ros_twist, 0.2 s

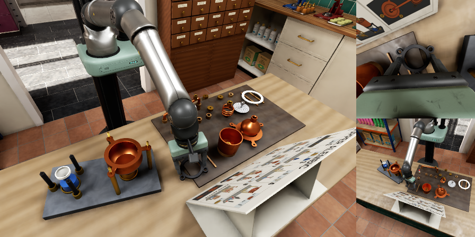R 772 61 24, 15 12 -98, -25 -96 -15, 78. Base. Camera 1053 -181 588, -61 39 -69, 51 86 4

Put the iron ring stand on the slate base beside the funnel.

twist: {linear: {x: 0.000, y: 0.000, z: 0.007}, angular: {x: 0.00, y: 0.00, z: 0.00}}
gripper: {position: 0.068}
cmd_vel: {linear: {x: 0.000, y: 0.000}, angular: {z: 0.00}}
